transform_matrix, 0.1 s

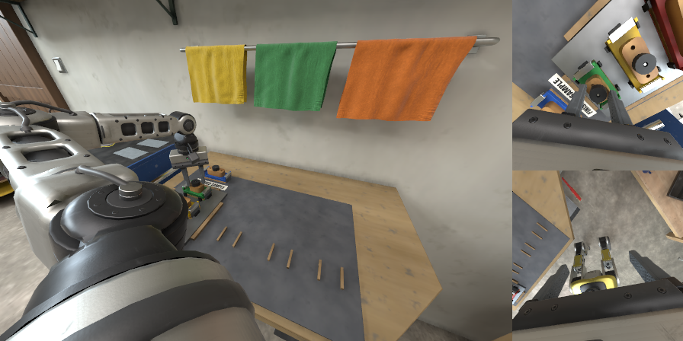R 280 -101 282, 0 0 -100, 0 -100 0, 110. L 188 604 72, 0 0 -100, -95 30 0, 40. Base. Head 56 32. Camera 90 74 431, 47 70 -54, 83 -56 0
right matrix: 1.000 0.000 0.000 0.280 0.000 -1.000 0.000 -0.101 0.000 0.000 -1.000 0.282; gripper: 0.110
left matrix: -0.297 -0.955 0.000 0.188 -0.955 0.297 -0.001 0.604 0.001 -0.001 -1.000 0.072; gripper: 0.040
base: 0.000 0.000 0.000
head: 0.977 0.566

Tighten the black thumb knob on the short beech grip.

left matrix: -0.298 -0.955 0.000 0.188 -0.955 0.298 -0.001 0.604 0.001 0.000 -1.000 0.080
